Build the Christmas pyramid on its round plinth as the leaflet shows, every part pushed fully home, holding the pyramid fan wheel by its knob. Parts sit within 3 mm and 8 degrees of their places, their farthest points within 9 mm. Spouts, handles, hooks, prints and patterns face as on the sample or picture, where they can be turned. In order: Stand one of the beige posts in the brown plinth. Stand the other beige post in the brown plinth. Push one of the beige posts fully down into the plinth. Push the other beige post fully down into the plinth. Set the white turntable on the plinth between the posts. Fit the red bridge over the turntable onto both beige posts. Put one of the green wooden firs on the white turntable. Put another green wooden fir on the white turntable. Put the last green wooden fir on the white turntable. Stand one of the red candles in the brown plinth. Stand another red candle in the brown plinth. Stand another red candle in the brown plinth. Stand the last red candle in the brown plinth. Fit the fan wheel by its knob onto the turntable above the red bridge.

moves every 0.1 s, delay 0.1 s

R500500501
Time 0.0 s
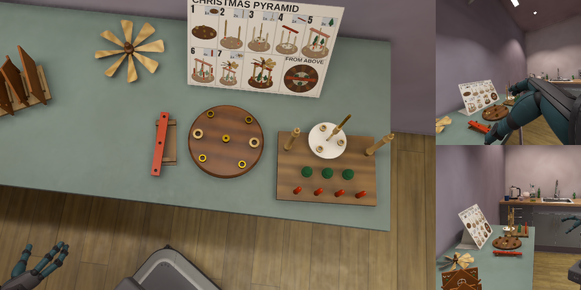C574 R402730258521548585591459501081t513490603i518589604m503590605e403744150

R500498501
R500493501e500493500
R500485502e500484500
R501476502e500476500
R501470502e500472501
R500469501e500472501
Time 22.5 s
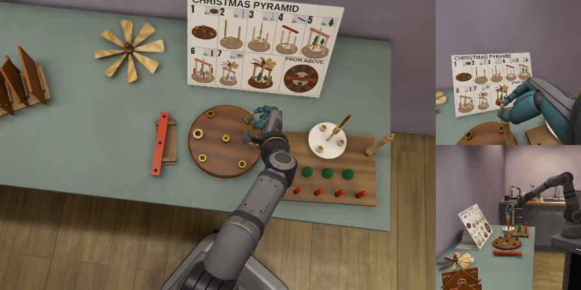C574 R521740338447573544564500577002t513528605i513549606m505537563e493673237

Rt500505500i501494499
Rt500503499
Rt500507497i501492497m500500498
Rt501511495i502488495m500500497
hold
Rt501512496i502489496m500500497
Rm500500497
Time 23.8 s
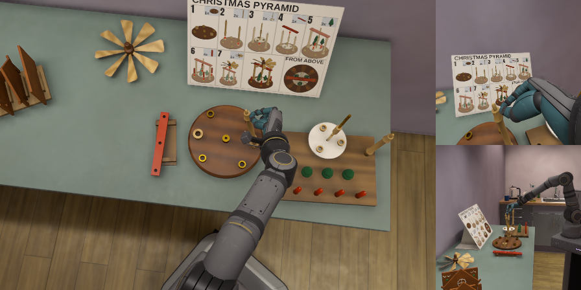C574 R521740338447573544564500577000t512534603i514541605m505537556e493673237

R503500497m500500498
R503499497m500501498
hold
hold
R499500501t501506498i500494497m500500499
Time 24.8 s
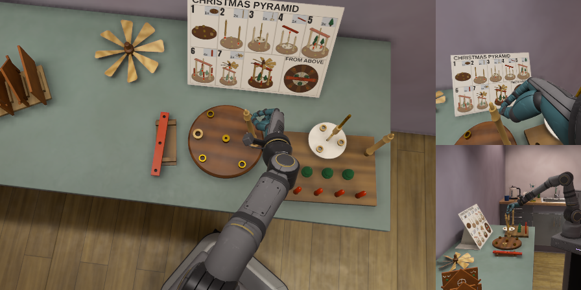C574 R522741337447573544564500577000t512531604i514543605m505537555e493673237

R498505499t500486500i499518500m500500505
R499505500i499514500m500500505
R499505501t500494500m500499503
R498505501i499502500m500500502
R497505502t500500501
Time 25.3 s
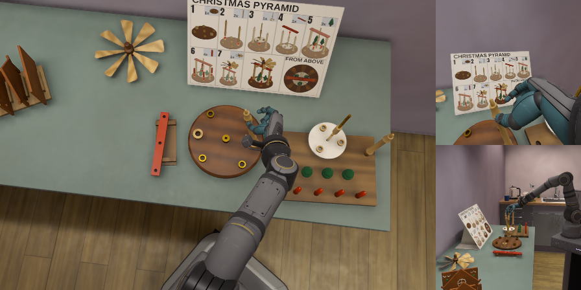C574 R521743337447573544564500577019t512517604i513561606m505536562e493673238

R495504504
R493504506
R491503508
R489503510
R488503510
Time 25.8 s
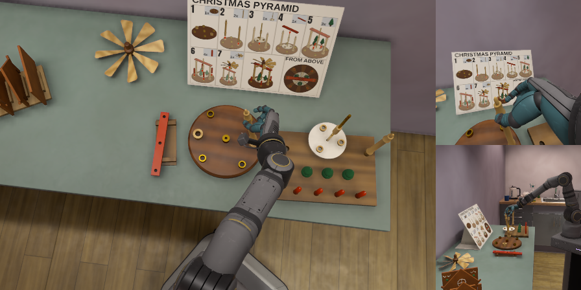C574 R518745340447573544564500577018t512518605i512561606m505537562e492673240

R488503510
R491502508
R494502505
R496501503
hold
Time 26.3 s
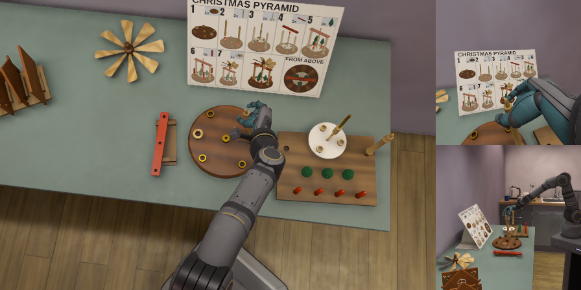C574 R515746342447573544564500577018t512518605i512561606m505537562e491674241

hold
R499500501
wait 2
Rt500506500i500494500
hold
R500500500t500506500i500494500
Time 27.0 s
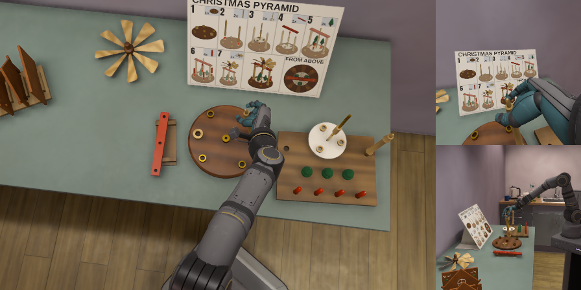C574 R515746342447573544564500577012t512522605i512557606m505537562e491674242

Rt500505500i500493500
Rt501504499i501496499
Rt501508498i502492498m500500499
Rt500502500i500499500m500500501
hold
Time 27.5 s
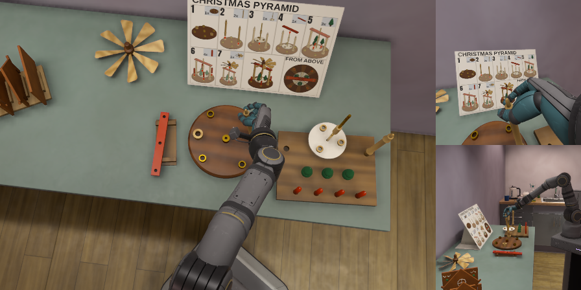C574 R515746342447573544564500577003t513528605i513551606m506537563e491674242

Ri499502501m500500501
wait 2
R500500500
R501499498
R504498496
R506497495
R509497494
R510497493
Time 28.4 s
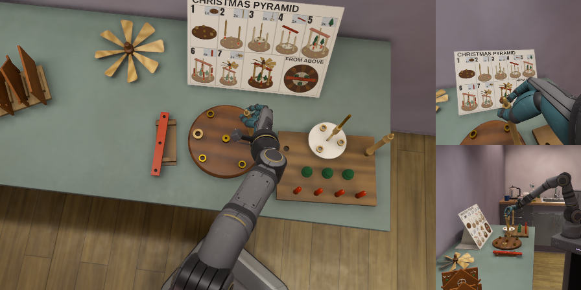C574 R517745341447573544564500577003t513528605i513551606m506537563e491674240

R511497492
R511497491
R511497492
R510498492
R509498494
